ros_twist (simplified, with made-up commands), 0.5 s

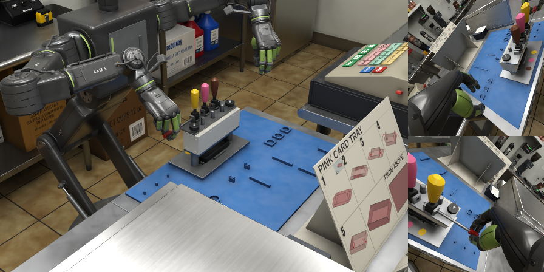R 401 -165 166, 1 3 -100, 100 -1 1, 8, tips 16 34 124, 23 57 126, 6 57 126, -10 43 56, -22 42 51. L 432 261 221, 0 0 -100, -82 58 0, 37, tips 15 -21 124, 24 -73 126, 6 -73 125, -10 -40 66, -22 -39 59. Base. Camera 1179 -1021 908, -51 67 -55, 79 61 0

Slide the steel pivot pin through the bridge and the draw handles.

right_twist: {linear: {x: 0.000, y: 0.026, z: 0.000}, angular: {x: 0.00, y: 0.00, z: 0.00}}
right_gripper: {position: 0.000}
right_thumb: {thumb_x: 0.000, thumb_y: 0.000, thumb_z: 0.000}
right_index: {index_x: 0.000, index_y: 0.000, index_z: 0.000}
right_middle: {middle_x: 0.000, middle_y: 0.000, middle_z: 0.000}
right_ring: {ring_x: 0.000, ring_y: 0.000, ring_z: 0.000}
right_little: {little_x: 0.000, little_y: 0.000, little_z: 0.000}
left_twist: {linear: {x: 0.000, y: 0.001, z: 0.000}, angular: {x: 0.00, y: 0.00, z: 0.00}}
left_gripper: {position: 0.036}
left_thumb: {thumb_x: 0.000, thumb_y: 0.000, thumb_z: 0.000}
left_index: {index_x: 0.000, index_y: 0.000, index_z: 0.000}
left_middle: {middle_x: 0.000, middle_y: 0.000, middle_z: 0.000}
left_ring: {ring_x: 0.000, ring_y: 0.000, ring_z: 0.000}
left_little: {little_x: 0.000, little_y: 0.000, little_z: 0.000}
cmd_vel: {linear: {x: 0.000, y: 0.000}, angular: {z: 0.000}}
